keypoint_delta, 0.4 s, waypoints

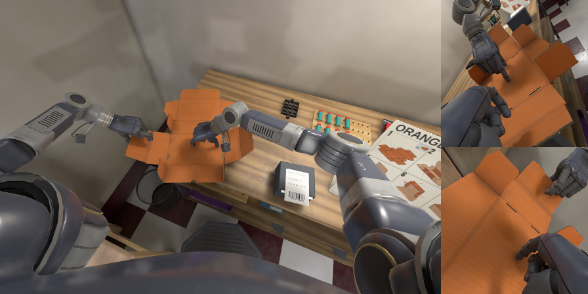R -66 616 379, 0 99 11, -100 -1 3, 60, tips 14 -6 124, 14 94 125, 6 44 73, -10 41 64, -21 40 58. L -314 583 374, 17 99 0, -99 17 0, 30, tips 16 -15 107, 16 -78 107, 6 -43 74, -10 -40 66, -21 -39 60. Base. Head 6 59. Camera 632, 0 86 51, 100 0 0

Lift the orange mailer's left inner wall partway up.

R503517501487500499517501497t500504501i501500500m500500500r500500499l500500500 L543453502507500500498501500t500499499i500500500m500500501r500500501l500500499 B500500500
